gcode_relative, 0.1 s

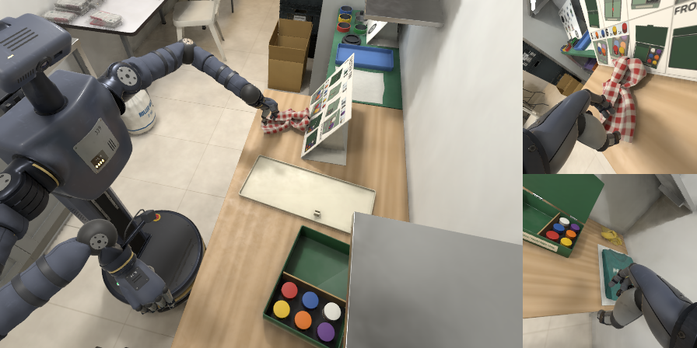R 450 -300 245, 3 -2 -100, 91 -42 4, 33, tips 14 14 124, 15 80 126, 6 43 74, -10 40 66, -22 39 60. L 486 539 66, 0 -1 -100, -42 -91 1, 34, tips 15 -22 124, 24 -71 125, 6 -71 125, -10 -40 66, -21 -39 60. Base. Camera 735 -415 1002, -17 57 -81, 96 29 0

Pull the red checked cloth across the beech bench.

T1 G91 G1 X0.0 Y0.0 Z0.0 A0.0 B0.0 C0.0 S33.2
T2 G91 G1 X0.0 Y0.1 Z-4.2 A0.0 B0.0 C0.0 S33.8
